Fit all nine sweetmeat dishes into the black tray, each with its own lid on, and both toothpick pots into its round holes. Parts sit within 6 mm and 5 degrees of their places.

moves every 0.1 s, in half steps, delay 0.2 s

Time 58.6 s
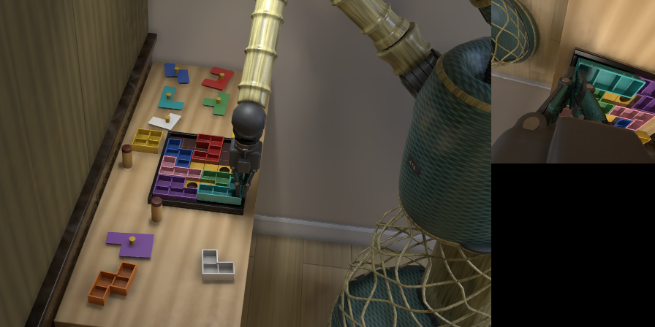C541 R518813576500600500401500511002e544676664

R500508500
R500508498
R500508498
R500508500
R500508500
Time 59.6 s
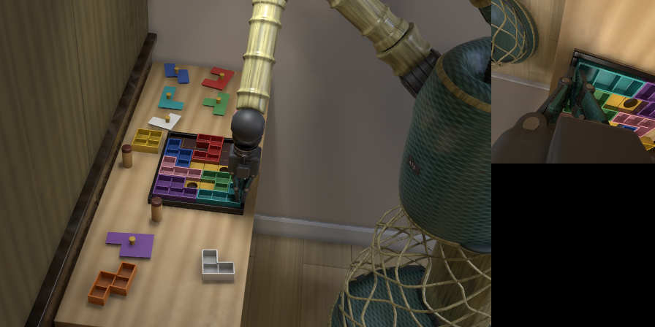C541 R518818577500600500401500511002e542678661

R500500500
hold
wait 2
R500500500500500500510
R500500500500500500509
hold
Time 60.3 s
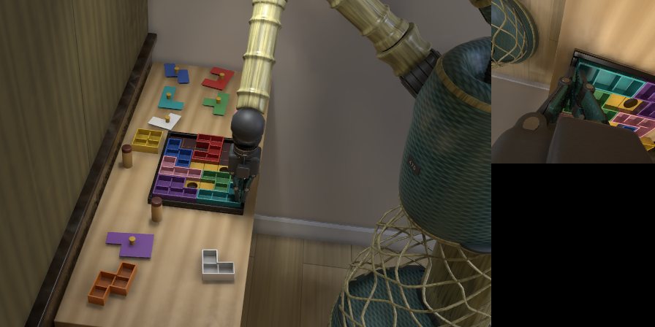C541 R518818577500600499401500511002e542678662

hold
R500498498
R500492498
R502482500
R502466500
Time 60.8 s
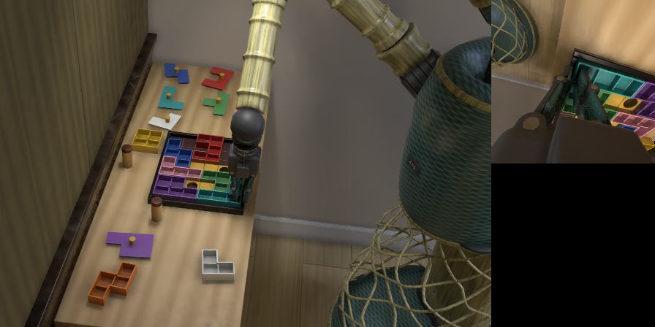C541 R518818577500600499401500511015e542678662

R500458496500498500500
R498466484500490500500
R495478468502478500500
R491490448502464500500e479520475
R486498428500452500500e467532463
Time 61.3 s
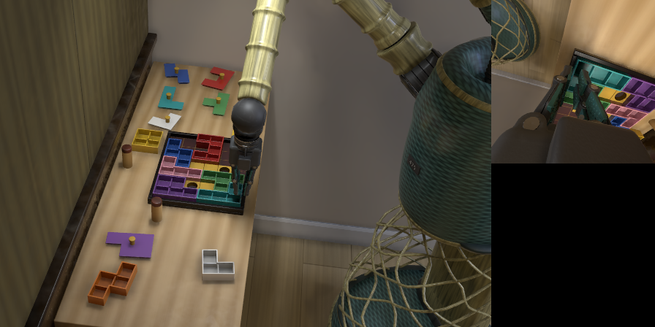C541 R518809574500600499400500505015e545675664

R484502416500442500500e463538451
R482500408500436500500
R482500404500434500500
R484500404498434500500
R484502406498434498500e468546441
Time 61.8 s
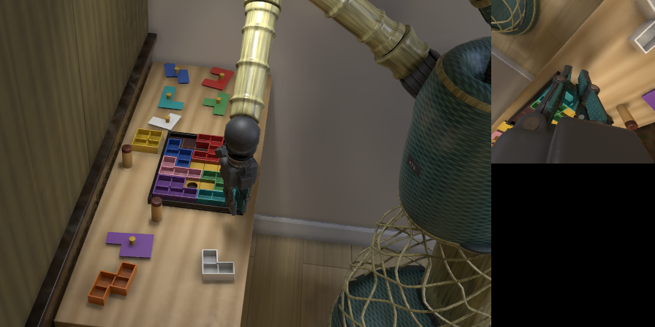C541 R513808556500600500408500461015e537683652

R482500406500434500500e470550439
R482500404498434500500
R482502404498434500500
R482502408498434500500
R484506414500438500500e484546434
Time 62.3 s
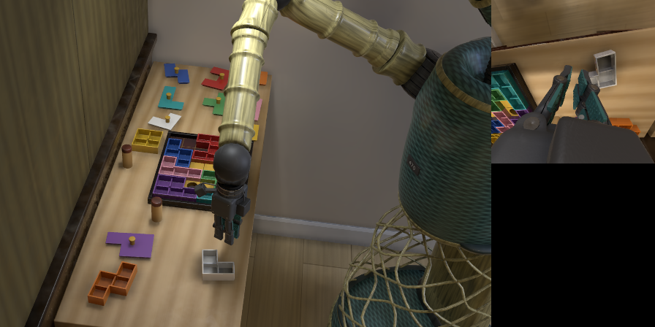C541 R507808527500600500454500411015e528695634

R486512426500448502500e489544442
R491516444498462502500
R495514468498478500500
R498508486498488500500
R498506496
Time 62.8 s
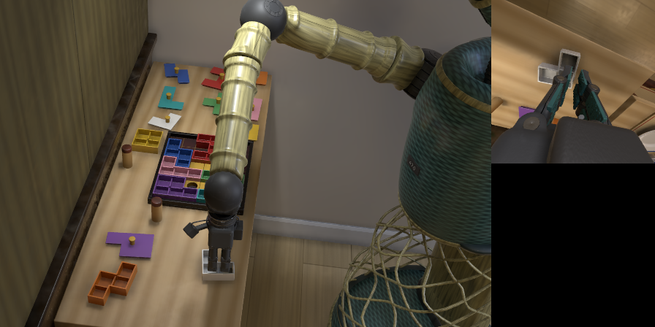C541 R503811509500600500498501400015e524707617

hold
hold
hold
R502508502
R504518504
R504526506
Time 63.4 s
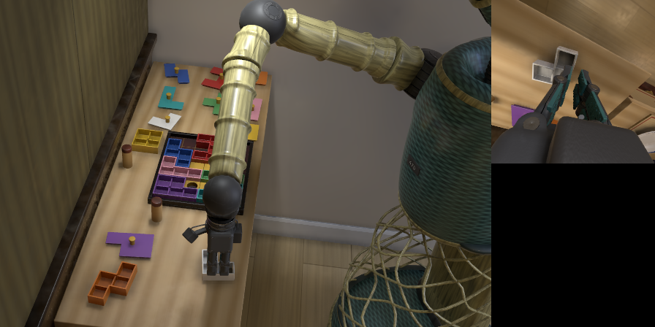C541 R502812507500600500504500400015e524709616

R502528504500498502500
R502524502
R500518500
R500510500
R500504500
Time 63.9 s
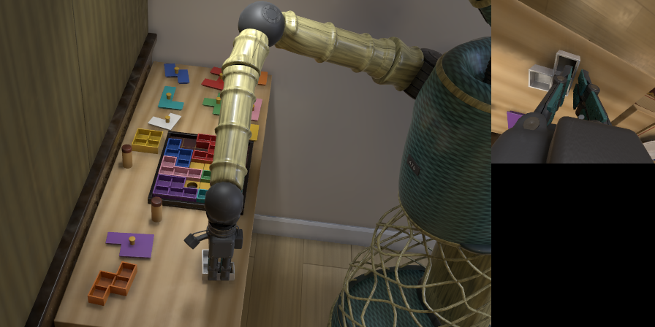C541 R503818508499600500504500400015e523711615

hold
R500500500500500500485
hold
hold
hold
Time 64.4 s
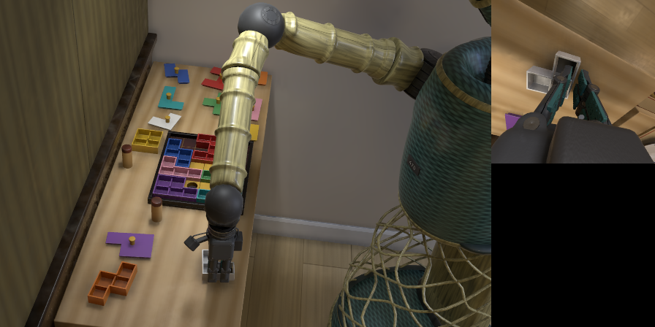C541 R503820508499600500505500400010e523711615

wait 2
R502492500e498502506
R502482502500502500500
R500466510500508500500
R502452518500516500500
R505448536500532500500
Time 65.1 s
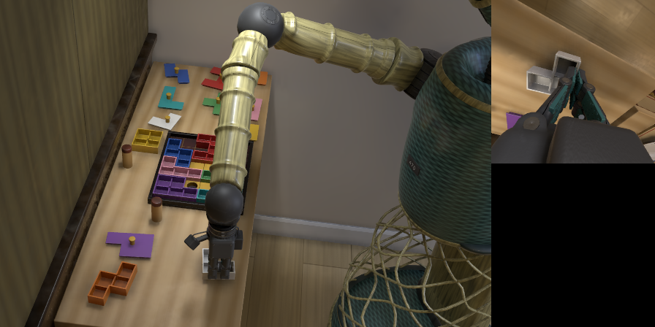C541 R503818508499600500504500400002e523711616

R505452554500546500500e511454550
R504468568500558500500e511456558
R504486576500564500500e515456558
R506494578502566500500e517460556
R506496578502568498500
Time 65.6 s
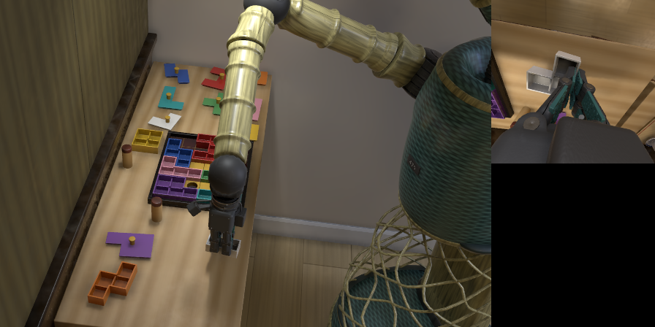C541 R504807517499600499475499403002e526699627

R506498578500568500500
R506500578500568500500
R508498578502568500500e523464547
R506498578502566500500
R504500578502566500500
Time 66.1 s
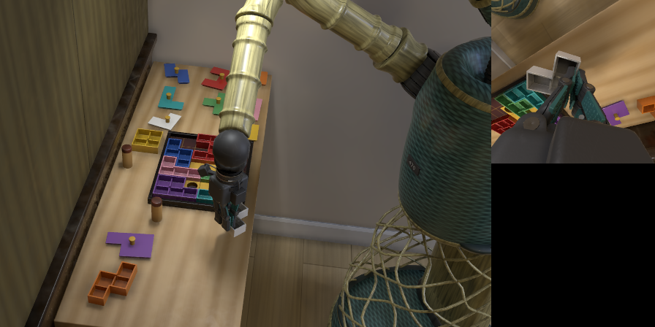C541 R506806539499600499422498437002e533688642

R504498576500568500500
R506498576500568500500e529464543
R506498578502566500500e529468543
R506498578502566500500e533466539
R508498578500568500500
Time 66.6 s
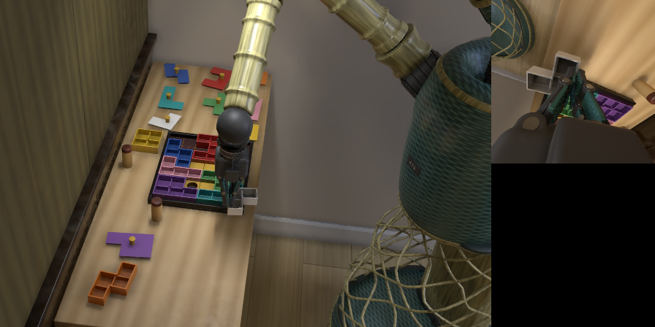C541 R508806560499600499400499497002e541677655

R506498576500568500500
R506498578500568500500
R506498578502568500500e539468529
R506498576502566500500
R506498576500566500500
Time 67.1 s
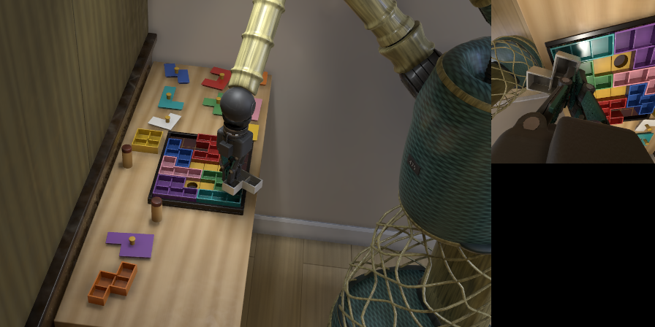C541 R511806584499600499422500563002e551668664

R506498578500568500500
R506500578502566500500e538470515
R508502572502564500500e532476513
R506506562500554500500e526480505
R503508550500544500500e518484498
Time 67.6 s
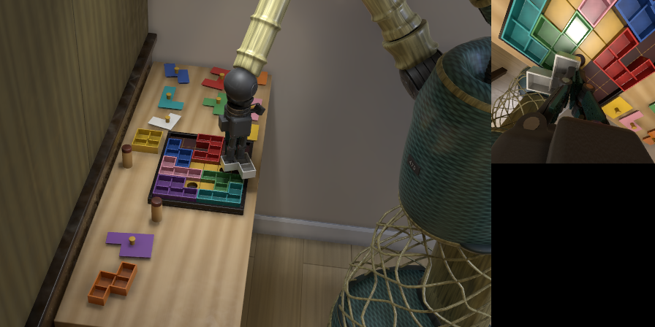C541 R513806606499600500476500597002e562659670

R503510532502528500500
R502510516502514500500
hold
hold
hold
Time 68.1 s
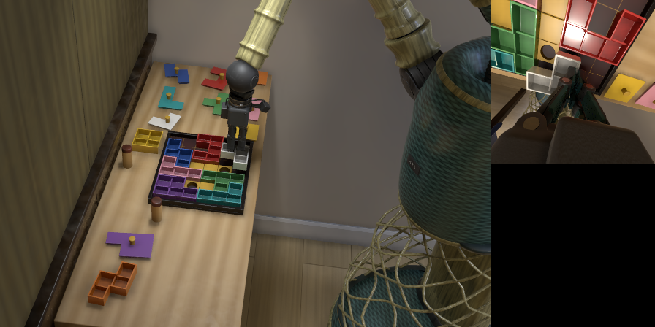C541 R514809617500600500510500599002e566656670

R500502500
R500506500
R500508500
R502508500
R502508498498500500500
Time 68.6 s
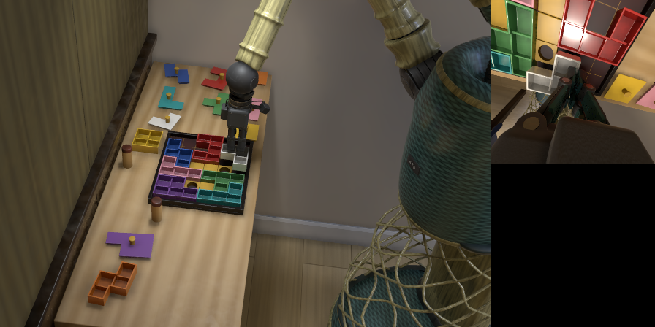C541 R514810617500600500511500599002e566656670

R500510498
R498510500
R496508500
R496508498
R498508498
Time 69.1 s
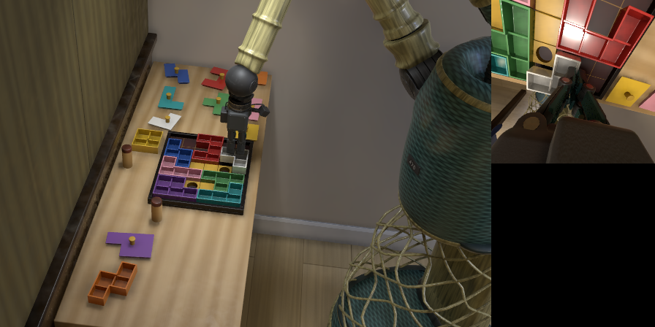C541 R514813617500600499511501599002e564657669

R500508498
R500508500
R500508498
R500510496
R500510496
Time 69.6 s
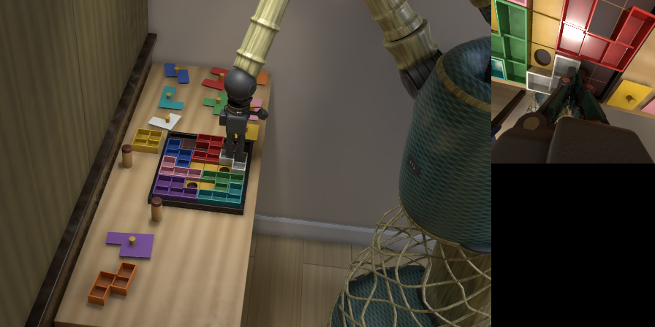C541 R513815617500600500511501599002e562658667

R502508498
R502506500
R500504500
R500502498
hold
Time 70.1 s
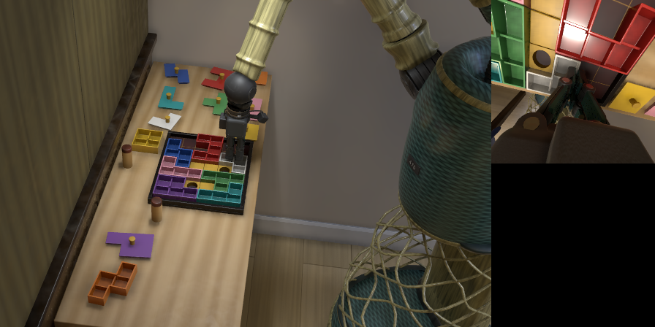C541 R513818617500600499511501599002e560659665

hold
R500500500502500500510
R500500500502500500509
hold
hold
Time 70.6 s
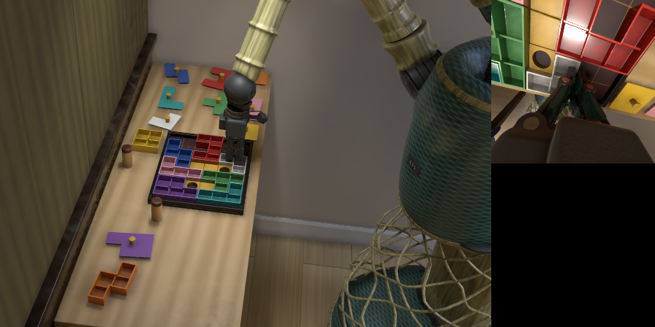C541 R513818617500600500511500599010e560660665

R502496500
R500490500e506500514
R500478498
R500462498
R498458492500504500500
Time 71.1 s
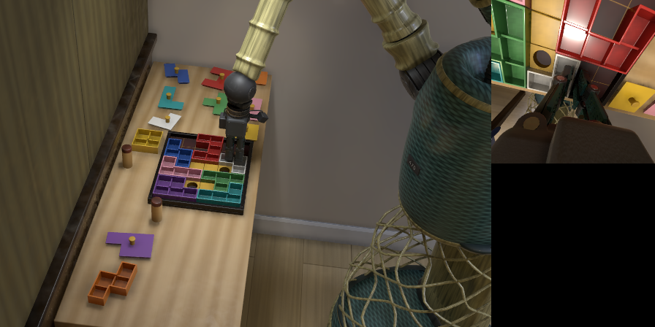C541 R513817617500600500511500599015e560659666

R494466482500508500500
R481482460500516500500
R466494437500526500500
R456498413500534500500e468510423
R449498399498542500500
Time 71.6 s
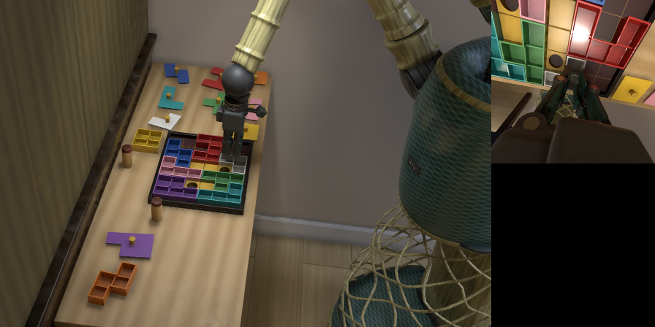C541 R510809611500600500520500598015e564656665

R445500395498544500500
R445500391500544500500
R445500389500546502500e475522397
R445498391498546502500e477526403
R443498393498544502500e481530402
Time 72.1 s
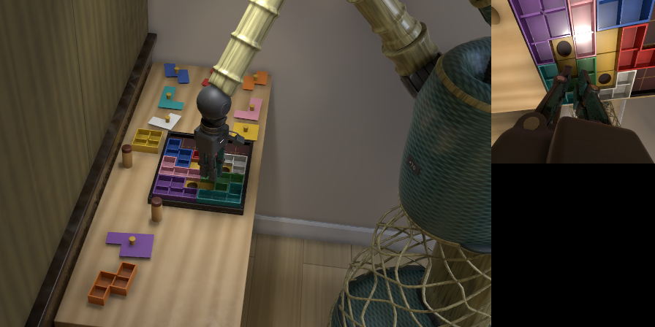C541 R495808583501600501557499582015e555660639

R443500391498544502500e483534402
R445500391498546502500e485538402
R445500391498546502500e488542404
R443500391498544502500
R443500393500544500500
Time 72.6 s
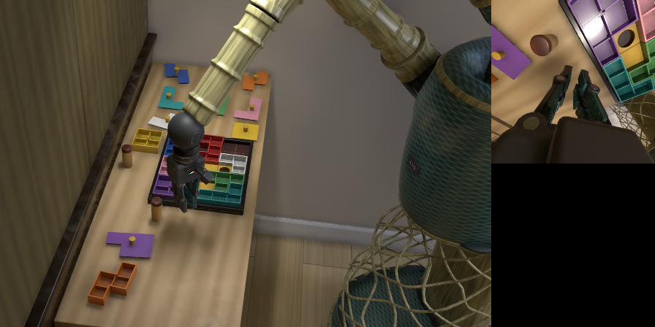C541 R479808554500600500587500550015e550668612

R443498393500546500500
R445498393498546502500
R445500393498544504500e490574420
R445502395500544502500
R448508405500540502500
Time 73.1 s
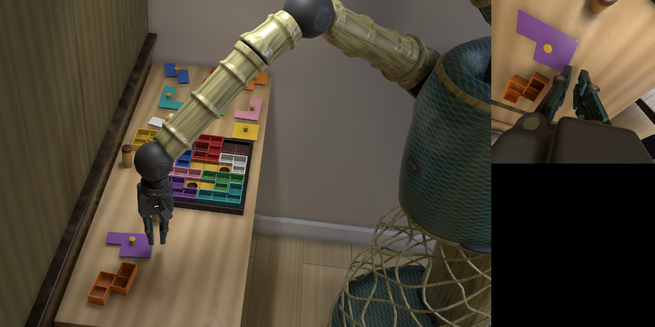C541 R463808525501600500600499509015e547684586

R456512419498534502500
R469514445498524502500
R481512470500514502500
R490510490500506502500
hold
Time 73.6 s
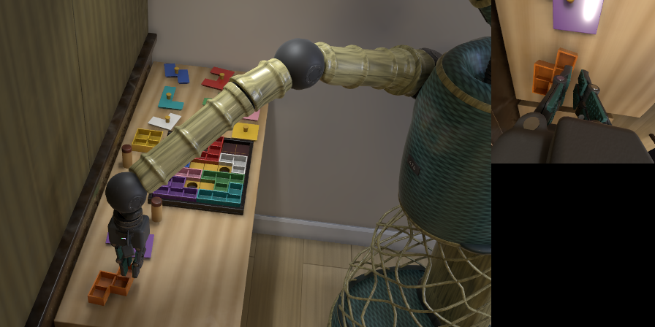C541 R451811504501600500598499479015e543708569

R500500500
hold
hold
hold
hold
hold
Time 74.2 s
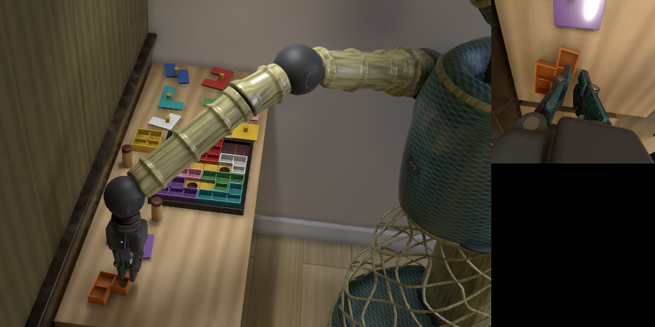C541 R450812503500600500597500477015e543711567

R500500502
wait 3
R500508502
R500518506
R502528506
R502528504
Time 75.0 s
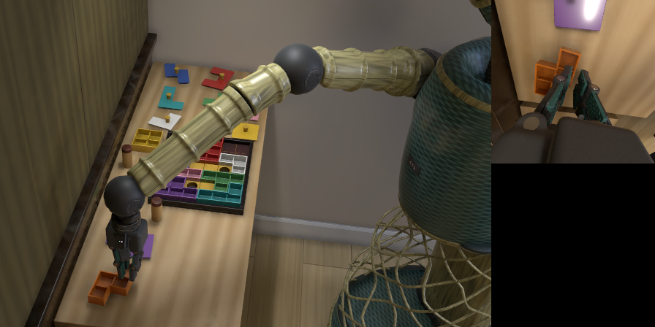C541 R450813503500600500597500477015e542711568

R500524502
R500518500
R500510500
hold
R500500500500498500485
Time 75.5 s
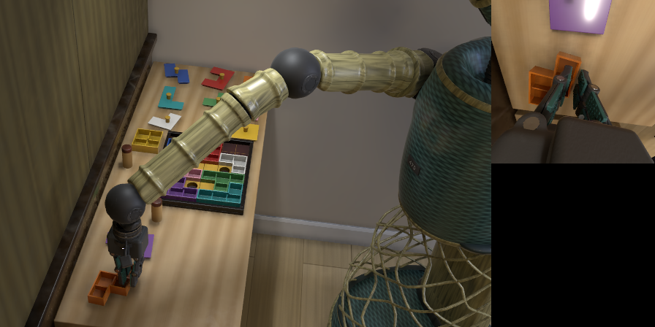C541 R450819504500600500597500477015e541714567

hold
hold
hold
hold
hold
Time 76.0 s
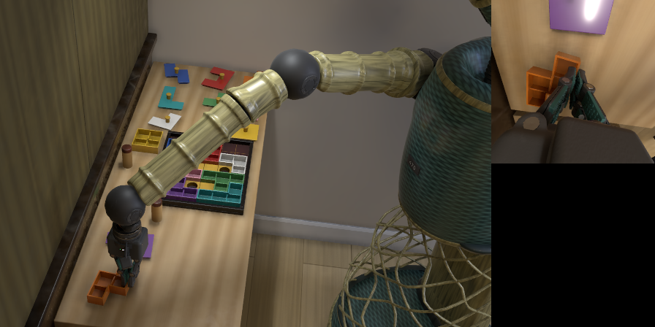C541 R450820504500600500598500478002e541714567

R502492500
R502480504
R502462514498496500500
R505448528498490500500
R509438556500482500500e507424546
R514438582502472500500e508410564
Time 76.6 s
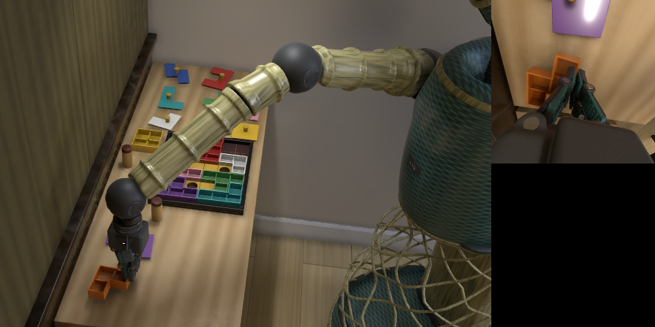C541 R451815506500600499598500480002e542710569

R515442602500464500500e506406580
R517450614500462500500e504412590
R519468618500460500500
R519484618502460498500
R517494618502460498500
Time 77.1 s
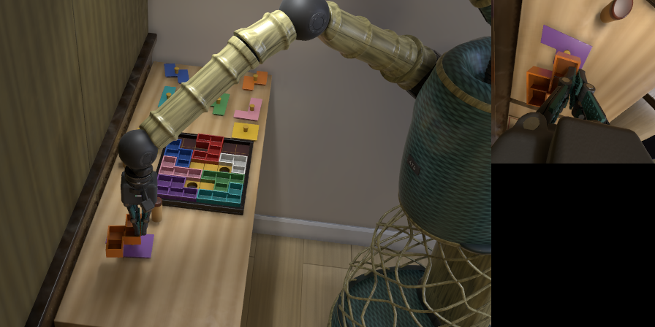C541 R455800531499600499599501510002e545687587

R517498620502458500500e497458600
R519500620502458500500
R519498618500460500500
R517498616500460500500
R517498616502460498500e503480606
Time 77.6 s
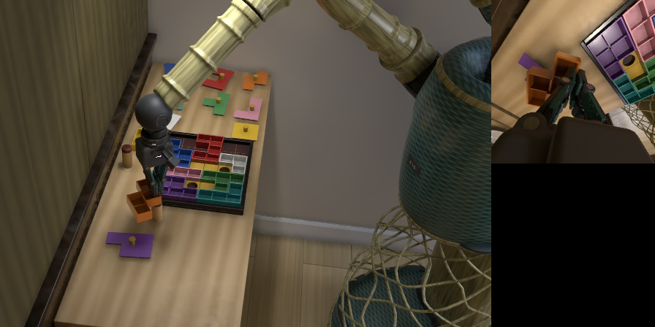C541 R462799563500600499588501548002e545673613

R519500618502460498500e505486610
R519500618500460500500e511488610
R519498618500460500500e515490608
R519498616502460500500e517496608
R519502616502460500500
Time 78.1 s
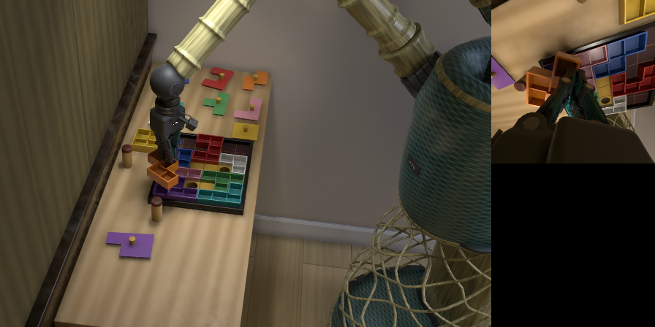C541 R467799595500600499563501578002e548667643

R517506616502460500500
R519516614500460498500e519516606
R517524610500462498500e517524604
R514532596500468500500e512526586
R512534576502474500500e508524564
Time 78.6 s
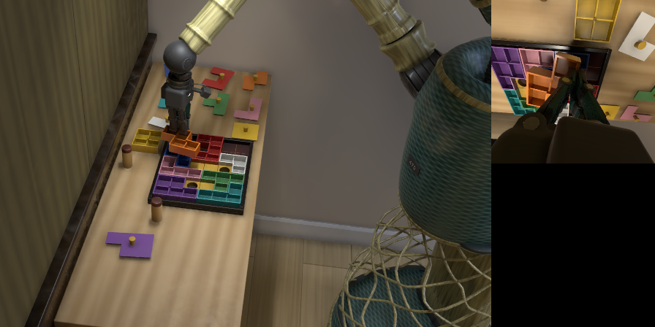C541 R473801623500600499532501595002e554668673

R509528546502484500500
R503518522502492500500
R500508508
R502502502
hold
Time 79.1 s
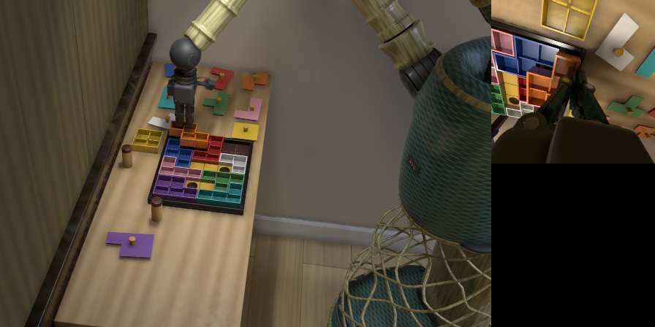C541 R476809641500600500511500599002e556674688

hold
R500498498
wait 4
R502498498
hold
R500498498
hold
hold
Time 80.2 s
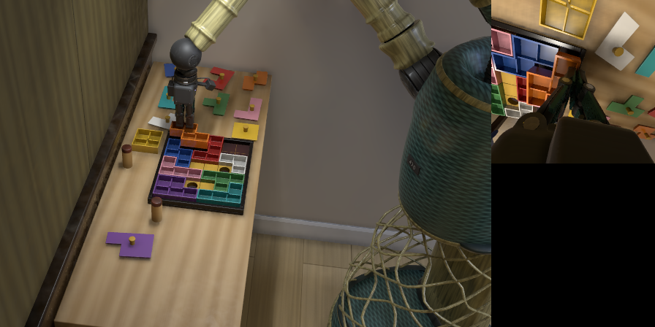C541 R476809641500600500512500599002e556674688

R500500500
R500504500498498500500
R500506498
R500508498
R500508498
R500506498
